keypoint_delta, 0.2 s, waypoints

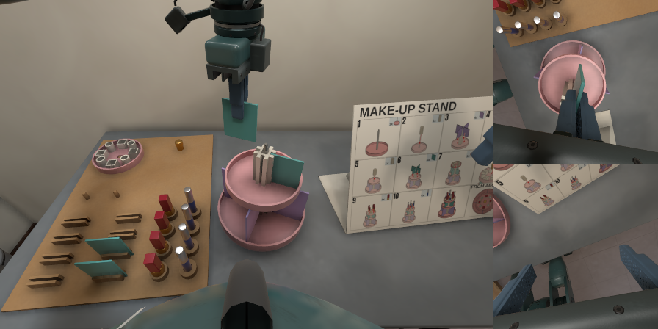R 351 179 191, 1 100 -1, 99 -1 -16, 110. L -13 204 342, -1 100 0, 36 0 93, 3. Base. Camera 498, 0 70 71, 100 0 0

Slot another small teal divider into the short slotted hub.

R500500500 L502507501500500496503500504 B500500500
